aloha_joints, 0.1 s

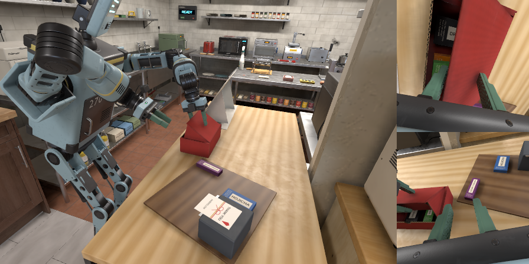R joints 147 29 -132 141 -146 76 125, 474 -138 190, 86 4 -51, 5 -100 1, 35. L joints 119 16 -103 85 84 -73 -26, 576 41 116, 29 -3 -96, 95 -12 29, 51. Torso joints 457. Base. Camera 739 -871 559, -16 87 -47, 98 20 4
[2.081, 0.284, -1.791, 1.487, 1.463, -1.275, -0.456, 0.46, 2.563, 0.508, -2.297, 2.457, -2.551, 1.323, 2.175, 0.32, 0.457, 0.000, 0.000, 0.000]

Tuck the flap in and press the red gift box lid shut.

[2.077, 0.313, -1.822, 1.584, 1.344, -1.218, -0.349, 0.45, 2.573, 0.526, -2.298, 2.461, -2.542, 1.302, 2.157, 0.32, 0.457, 0.000, 0.000, 0.000]
